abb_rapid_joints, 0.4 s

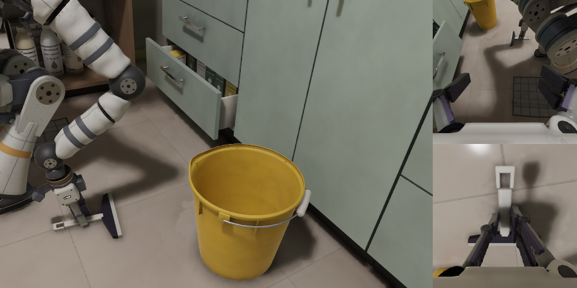R joints 87 28 15 101 -13 68 1, 121 -298 25, 19 -8 -98, 40 92 0, 21. L joints 169 -2 -36 130 70 -78 -26, 339 186 398, -9 -76 -64, -96 24 -14, 120. Torso joints 22. Camera -205 -1077 818, 62 55 -55, 69 -72 7
T_ROB_R: MoveAbsJ [86.5,28.4,15.2,100.9,-13.4,68.1,1.3], vmax, fine, tool0;
T_ROB_R: g_MoveTo 21.2;
T_ROB_L: MoveAbsJ [169.4,-2.4,-35.8,130.0,70.3,-78.1,-26.1], vmax, fine, tool0;
T_ROB_L: g_MoveTo 120.0;
Set_torso [22.3];

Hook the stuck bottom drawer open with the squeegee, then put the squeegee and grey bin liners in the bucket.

T_ROB_R: MoveAbsJ [88.0,29.6,14.3,104.4,-14.5,70.0,1.0], vmax, fine, tool0;
T_ROB_R: g_MoveTo 0.0;
